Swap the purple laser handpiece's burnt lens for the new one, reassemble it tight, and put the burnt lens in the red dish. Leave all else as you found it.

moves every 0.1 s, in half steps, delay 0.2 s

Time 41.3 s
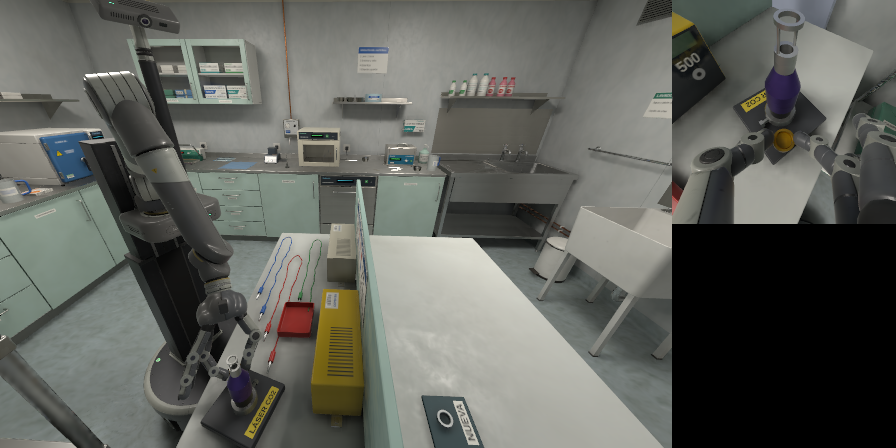C528 R439637336530573439412496453024t500475675i530598675m500522678r470598675e380498399

hold
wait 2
R500512500498502501500
R500524500
R501526502
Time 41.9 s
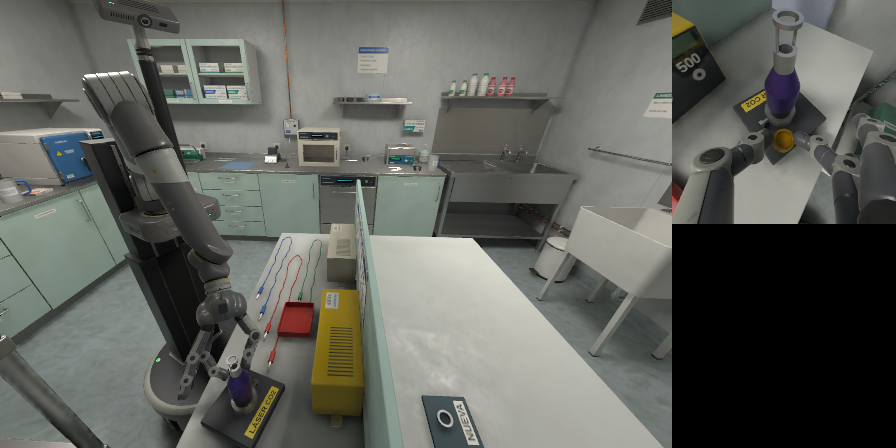C528 R439637336530573439412497453024t500475675i530598675m500522678r470598675e380498398

R500518500t500507498m500489497
Rt500502499m500496499
R500502500t500499500m500501500
Rt500498500m500502500
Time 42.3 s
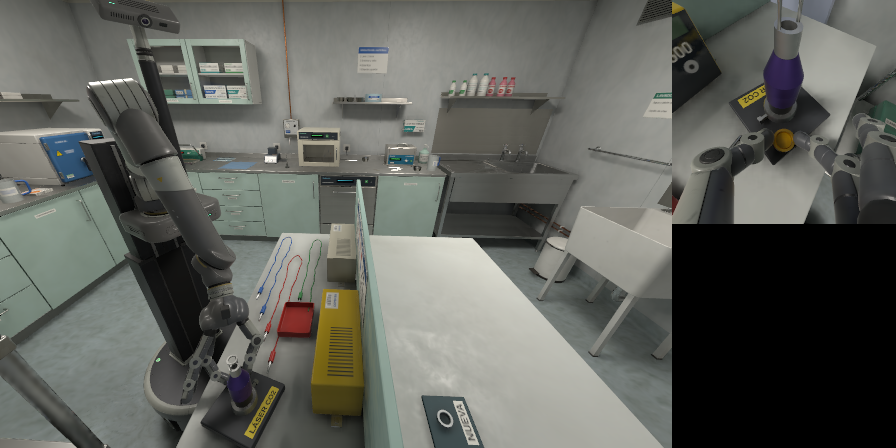C528 R439642336529573438412496454024t500475675i530598675m500522678r470598675e382502396

Rt500497500m500503500
hold
Rt500498500
Ri500512493m500502500r500512493
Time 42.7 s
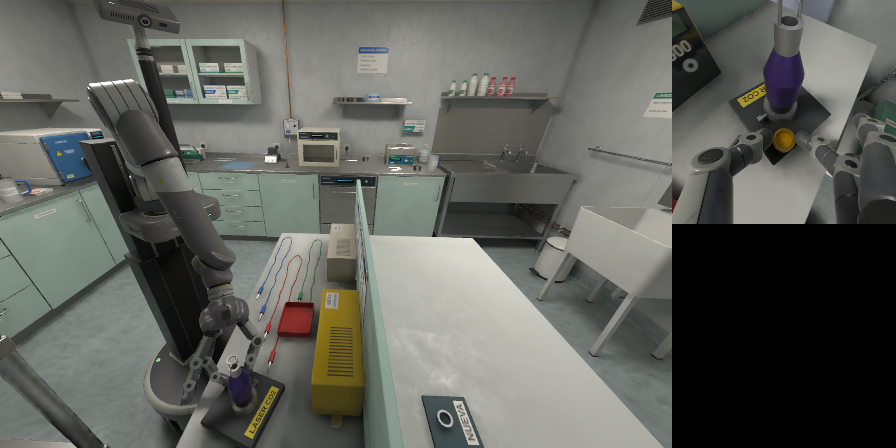C528 R439642336529573438412496454028t500473675i530598675m500525678r470598675e382502396

Ri500519488r500519488
Ri500520487r500520487
Ri500514490r500514490
Rt500499501i500509492r500509492
Ri500505495r500505495
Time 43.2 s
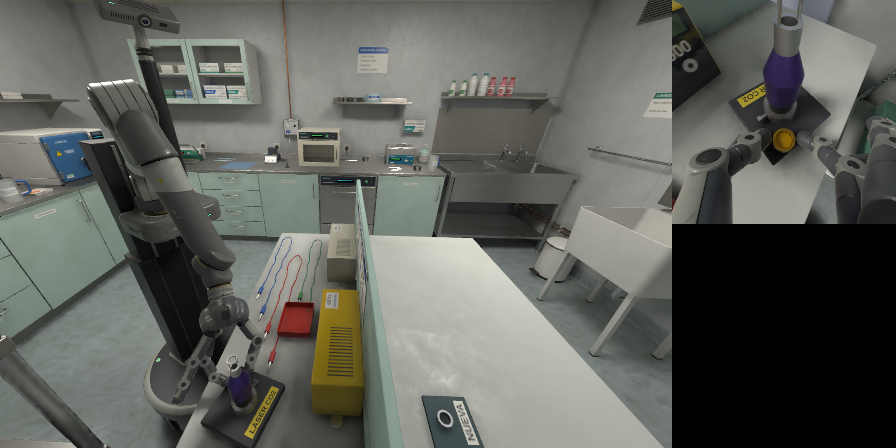C528 R439642336529573438411496454033t500471675i530611668m500527678r470611668e382502396

R500496500t500495501i500504496m500504500r500504496
R500480500t500487500i500503497m500513500r500503497
R500462500502502499500t500486500i500503497m500514500r500503497
R501462504508512491500
